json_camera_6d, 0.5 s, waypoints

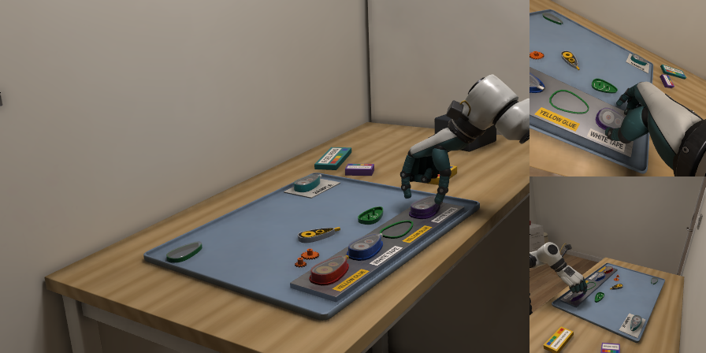R 309 35 1400, -9 99 12, -75 -15 64, 33, tips 15 14 125, 15 80 126, 6 44 74, -10 41 65, -22 40 58. Base. Camera 546, -8 -95 -31
{"arm": {"position": [0.309, 0.035, 1.400], "rotation": [-0.650, 0.033, -0.759, -0.754, -0.149, 0.639], "gripper": 0.033, "thumb": [0.015, 0.014, 0.125], "index": [0.015, 0.080, 0.126], "middle": [0.006, 0.044, 0.074], "ring": [-0.010, 0.041, 0.065], "little": [-0.022, 0.040, 0.058]}, "base": [0.000, 0.000, 0.000]}

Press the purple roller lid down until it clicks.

{"arm": {"position": [0.287, 0.029, 1.421], "rotation": [-0.650, 0.032, -0.759, -0.754, -0.148, 0.640], "gripper": 0.033, "thumb": [0.015, 0.014, 0.125], "index": [0.015, 0.080, 0.126], "middle": [0.006, 0.044, 0.074], "ring": [-0.010, 0.040, 0.066], "little": [-0.021, 0.039, 0.059]}, "base": [0.000, 0.000, 0.000]}
